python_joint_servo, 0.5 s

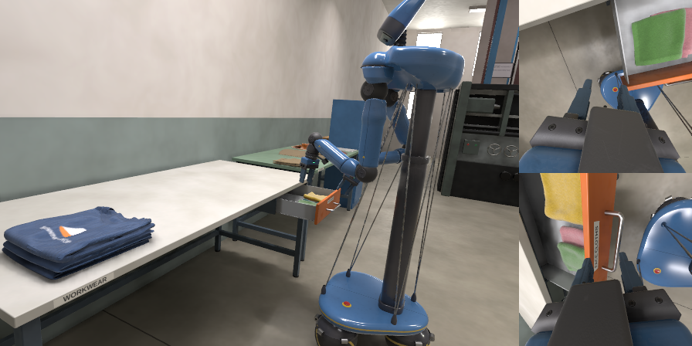R joints -47 -43 127 -22 -66 128, 246 -152 807, 47 -1 -88, -86 -25 -45, 46. L joints -16 -8 126 -2 -110 -9, 382 136 897, 14 0 -99, -41 -91 -6, 46. Torso joints 702. Base. Camera -183 1731 1266, 46 -86 -20, -87 -48 7
right.servo_j([-0.814, -0.753, 2.213, -0.389, -1.149, 2.236])
right.gripper.move(0.046)
left.servo_j([-0.283, -0.147, 2.204, -0.039, -1.920, -0.164])
left.gripper.move(0.046)
torso.move(0.702)
base.move(0.000, 0.000, 0.000)

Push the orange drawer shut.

right.servo_j([-1.023, -0.743, 2.074, -0.521, -1.082, 2.697])
right.gripper.move(0.032)
